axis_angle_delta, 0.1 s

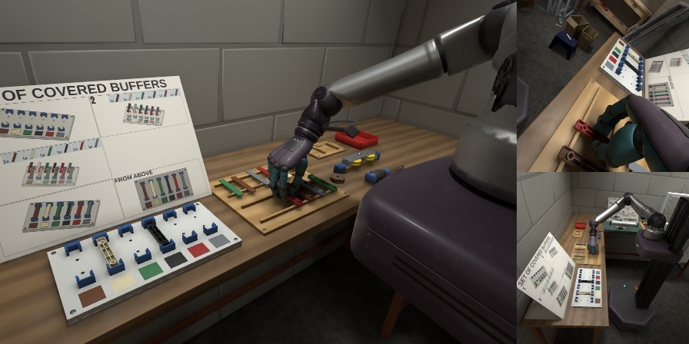R 465 -14 23, 0 0 -100, -12 99 0, 11, tips 15 33 124, 24 59 125, 6 59 125, -10 40 66, -21 39 59. Base. Camera -33 405 398, 74 -50 -45, -53 -85 6

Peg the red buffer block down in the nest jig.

position: 0.0 0.0 0.5; gripper: 0.0; thumb: 0.2 1.7 -0.6; index: -0.1 -0.8 -0.3; middle: 0.0 -0.8 -0.3; ring: 0.0 0.0 -0.3; little: 0.1 0.0 -0.3
base: 0.0 0.0 0.0
